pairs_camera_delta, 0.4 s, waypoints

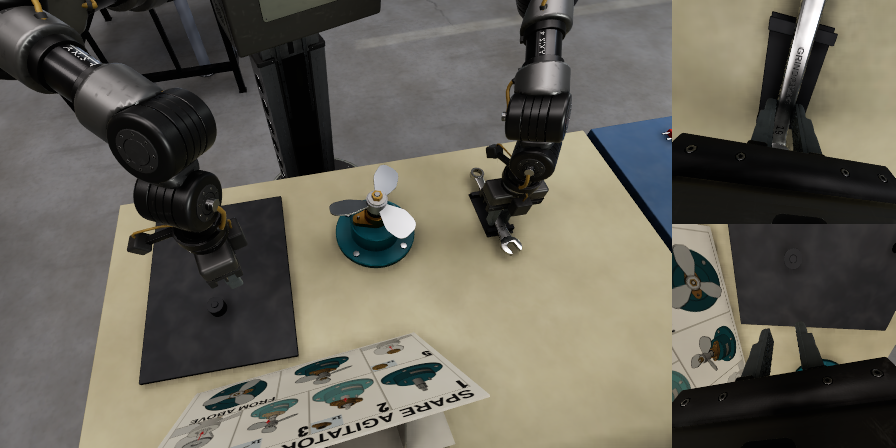R -171 78 617, 5 53 85, -43 -76 49, 28. L 357 -13 833, 5 52 85, 99 -15 3, 20. Camera 732, -5 -53 -85

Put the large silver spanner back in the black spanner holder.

R: position x=+0 y=+0 z=+0 | L: position x=+0 y=+0 z=+0 grip=+18
